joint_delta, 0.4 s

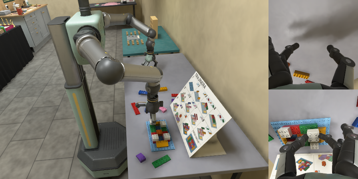R joints 96 72 -123 117 -65 -11 41, 390 -389 828, -1 -1 -100, -1 100 -1, 25, tips 0 -22 144, 23 78 145, 0 21 146, -23 78 145. L joints 78 49 -99 104 -75 -12 -12, 475 259 820, 0 1 -100, 92 39 1, 76, tips 0 48 145, 23 -102 129, 0 -46 146, -23 -101 131. Torso joints 752. Base. Camera 273 -1119 1558, 3 82 -57, 100 -7 -6

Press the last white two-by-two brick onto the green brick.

R472497506489520485489486t500525489i500500500m500462480r500500500 L498499501498500499498499t500500500i500501501m500500500r500497497 T501 B500500500
